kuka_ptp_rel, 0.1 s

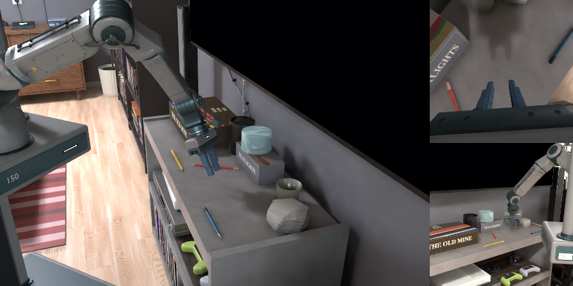R joints -20 60 33 98 -87 43 -66, 530 357 741, 41 -3 -91, -7 -100 0, 28. Torso joints 490. Camera 1038 -643 1342, -41 81 -41, 89 45 0

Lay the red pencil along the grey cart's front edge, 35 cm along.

PTP_REL {A1 -2.30, A2 0.45, A3 -0.09, A4 -0.30, A5 -3.14, A6 -0.19, A7 0.21}
SET_torso({t1 -1.3})
